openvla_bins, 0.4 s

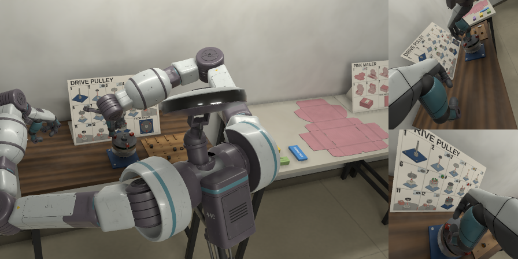R -347 10 1927, -12 77 63, 23 -60 77, 5, tips 24 40 133, 27 77 135, 9 54 93. L -614 37 1809, -13 80 59, -61 40 -68, 17, tips 24 -32 134, 26 -84 135, 9 -55 93. Camera 1326, 13 -80 -59

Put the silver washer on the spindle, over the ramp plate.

129 127 127 128 128 128 12 128 128 128 128 128 128 128 128 128 128 128 128 128 128 128 37 128 128 128 128 128 128 128 128 128
